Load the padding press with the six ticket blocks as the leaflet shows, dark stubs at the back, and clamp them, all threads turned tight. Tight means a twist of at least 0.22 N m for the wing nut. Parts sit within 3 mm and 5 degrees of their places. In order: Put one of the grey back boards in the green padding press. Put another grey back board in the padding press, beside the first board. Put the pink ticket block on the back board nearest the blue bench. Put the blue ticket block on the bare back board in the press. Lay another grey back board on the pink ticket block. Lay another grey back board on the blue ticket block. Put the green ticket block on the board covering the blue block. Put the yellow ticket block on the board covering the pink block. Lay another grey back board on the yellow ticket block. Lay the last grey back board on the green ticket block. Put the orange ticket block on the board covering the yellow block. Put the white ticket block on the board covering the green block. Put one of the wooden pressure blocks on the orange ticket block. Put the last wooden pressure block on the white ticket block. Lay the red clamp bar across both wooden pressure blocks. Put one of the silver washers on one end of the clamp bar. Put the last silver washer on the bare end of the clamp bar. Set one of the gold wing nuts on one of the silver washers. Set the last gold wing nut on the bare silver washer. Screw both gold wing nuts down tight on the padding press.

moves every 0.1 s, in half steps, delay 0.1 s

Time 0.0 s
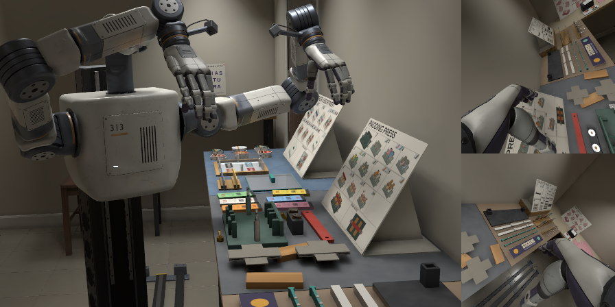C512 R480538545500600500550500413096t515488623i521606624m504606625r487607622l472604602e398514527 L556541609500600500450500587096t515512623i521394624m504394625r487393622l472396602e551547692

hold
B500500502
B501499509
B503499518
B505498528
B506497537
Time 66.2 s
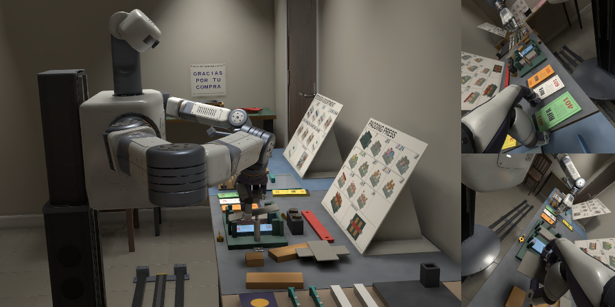C512 R505605579500600499493501600028t517518607i516577608m506544565r491541559l479540553e484552480 L506622699500600500484500599058t515490624i524417625m506417626r490460566l479461560e431560752

R507502617
R506528601502500500500e599492584
R503548576e572504565
R501554544
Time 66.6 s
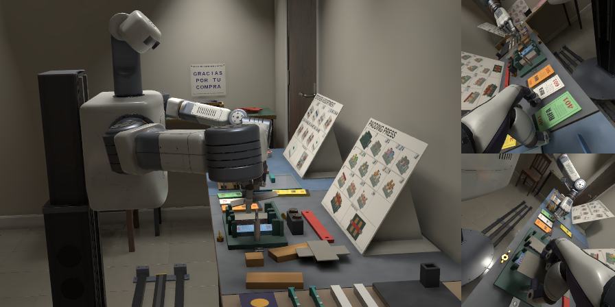C512 R506607599500600499493501600028t516518607i516577608m506544565r490541558l478541552e503550496 L506622699500600500484500599058t515490624i524417625m506417626r490460566l479461560e431559752

R501548518
R502532504502500500500
R502516500
R500506500
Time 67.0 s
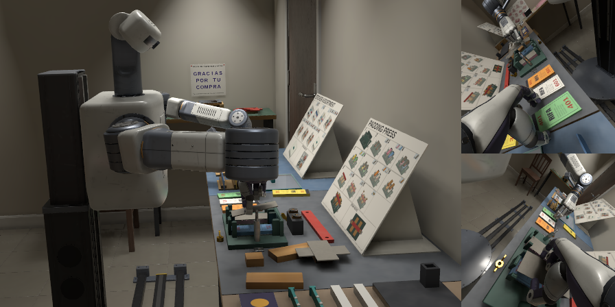C512 R506615603499600500493500600028t516518607i516577608m506544565r490541558l478541552e506553499 L506622699500600500484500599058t515490624i524417625m506417626r490460566l479461560e431559752

hold
hold
hold
R500504498500500506500 L500510498
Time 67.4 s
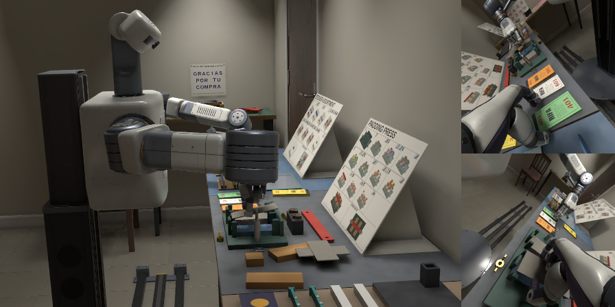C512 R506615603500600500493500600028t516518607i516577608m506544565r490541558l478541552e506553499 L506622699500600500484500599058t515490624i524417625m506417626r490460566l479461560e431559752

R498508498499500512500 L500520496
R500512500499500512500 L500528498
R500514500 L500526498500502500500
R502516500 L500518500
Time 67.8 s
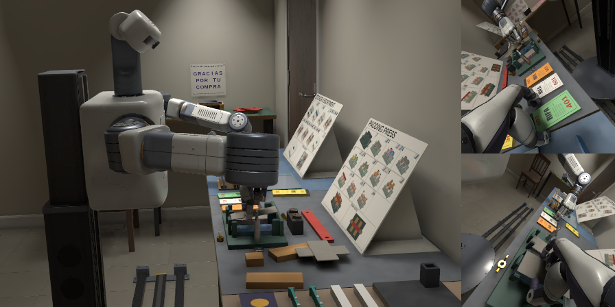C512 R506617603493600500493500600028t516518607i516577608m506544565r490541558l478541552e506555499 L506626698500600500485500599058t515490624i524417625m506417626r490460566l479461560e432560752

R502520500500500498500 L500510500
R502524500500500494500 L500504500
R500528500501500492500
R498526500
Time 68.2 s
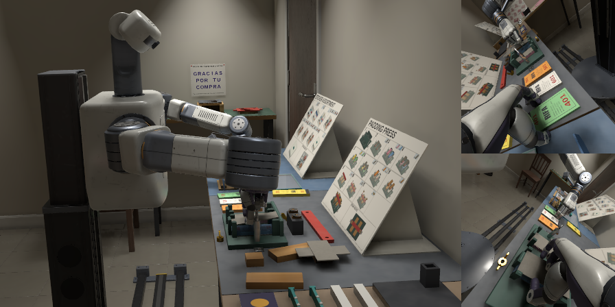C512 R506621603496600500493500600028t516518607i516577608m506544565r490541558l478541552e507557499 L506627698500600500485500599058t515490624i524417625m507417625r490460566l479461560e432560752

R498524500500500494500 Lm500499500
R500516500
R500510500e500500502
Re500496498
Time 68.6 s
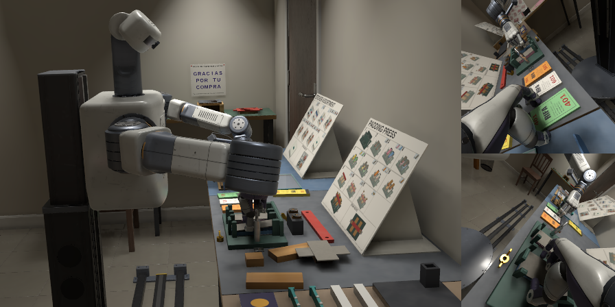C512 R506625603499600500493500600028t516518607i516577608m506544565r490541558l478541552e507559499 L506627698500600500485500599058t515490624i524417625m507417625r490460566l479461560e432560752

R500502500
hold
hold
Rt500502500i501496499r500501499 Lt500494500i500505500m500505500
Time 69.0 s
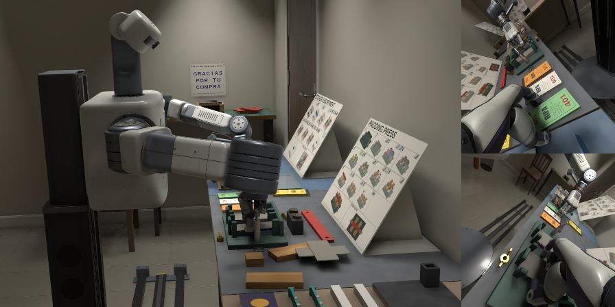C512 R506625603499600500493500600028t516518607i516577608m506544565r490541558l478541552e507558499 L506627698500600500485500599058t515490624i524417625m506417625r490460566l479461560e432560752

Rt500501500i500499500r500501500
Rt500499500i500501500r500499500 Li500505500m500505500
Rt500497502i499504503r500499500 Lt500496500i500505500m500505500
Rt499496502 Lt500496500i500505500m500505500
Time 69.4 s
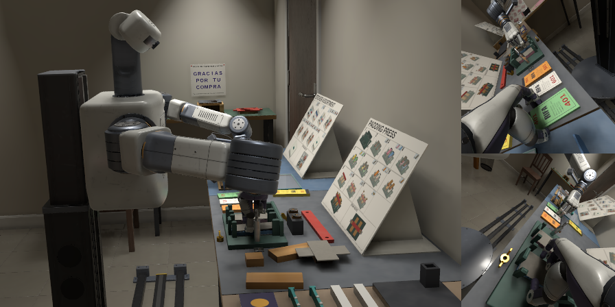C512 R506625603499600500493500600030t516517607i516578609m506544565r490541558l478541552e507558499 L506627698500600500485500599048t515485624i524422625m506422625r490460566l479461560e432560752

Rm500499504r500500503l500499502 Lt500501500i499500500m500502500
Rt499498501m500500506r500500504l500500503 Lt501494499i499502499m500502499l500500499
Rm500499507l500499504 Lt501488498i499505499m500504498r500500497l500500497
R500498500m500500505 Lt501483497i500508499m500506498
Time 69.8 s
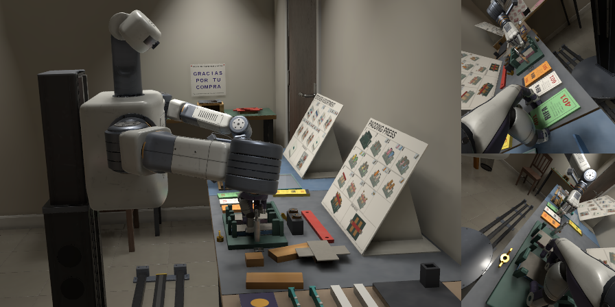C512 R506625603499600500493500600034t515513609i515581611m506544570r490541561l478541555e507558499 L506627698500600500485500599046t515485624i523423625m506423625r490460565l479461559e432560752

R500486500m500500503r500500502 L500494500t501484498m500507499r500500497
R500468500m500500502r500500502l500500502 L500484500t501484498i500509499m499508499r500500497l501499498
R500446500500506500500r500500502 L500468498i499509499r500500497l501499498
R502432498500512500500r500500502 L501450492l501499498
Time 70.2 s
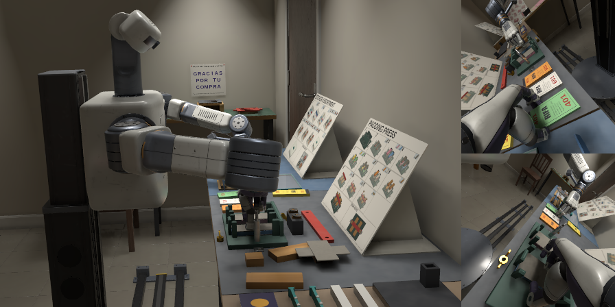C512 R506620603499600500494500600034t515513609i515581611m506543574r490541563l478540558e506556499 L506625698500600500485500599045t515484624i524424625m506423625r490460561l479460555e432560752

R506430494500522498500r500500502l501500501e485458487 L502430474r500500497l500500498
R513438489500532500500e479460481 L505418452500502500500
R521450477500540500500 L509418424500504502500m500507498r500499497l500500498
R532462470500542500500r500499501l500499501 L512432405
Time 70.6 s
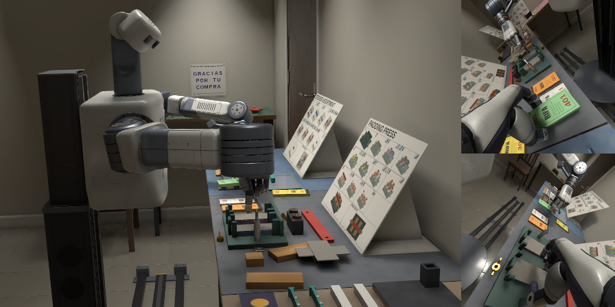C512 R508608601499600500513500599034t515513609i515581611m506543574r490541565l479540559e503549495 L507611691500600500486500599045t515484624i523424625m506424625r491460558l479460553e434559752

R538472464500542500500 L513446391500504502500
R543482461500542500500 L514458383r499499499l500499499
R545490459500542500500 L514468381
R545494459500542500500l501500500 L514476379500502502500e610478475
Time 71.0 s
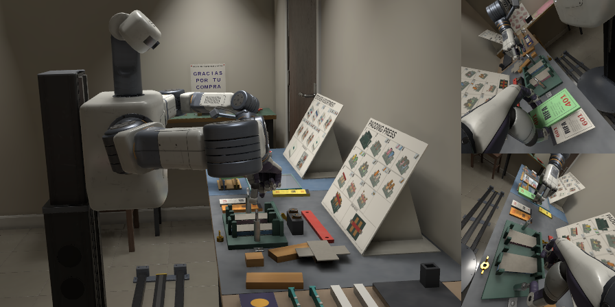C512 R515604594499600500539500592034t515513609i515581611m506543574r490540566l478539559e496548490 L509602669499600500488499599045t515484624i523424625m506424625r490459557l478459552e451558750

R545498459500542500500 L514484377r500499499l500499499e616472465
R545500457500542498500 L514488377498504500500e617470455
R545502457498542498500 L514492375498504500500e620480444
R545500459498542498500 L514494375e618478433
